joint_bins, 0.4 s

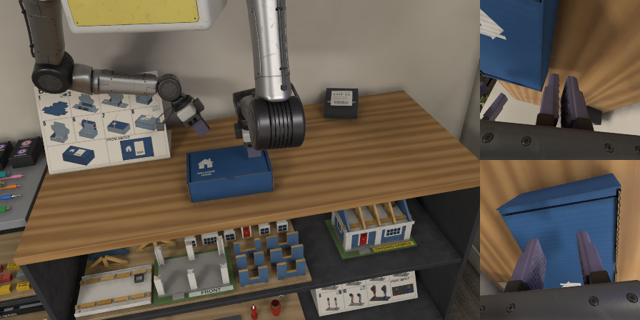R joints -38 8 -18 114 -9 -63 -81, 162 -164 128, 23 2 -97, -95 -22 -23, 40. L joints 15 29 -76 100 33 -49 -5, 247 13 133, 1 -49 -87, 95 28 -15, 7. Torso joints 760. Base. Camera -866 -370 824, 79 19 -58, 18 -98 -9

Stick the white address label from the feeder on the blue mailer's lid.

142 147 147 115 147 174 136 108 124 107 117 139 89 52 158 0 128 128 128 128
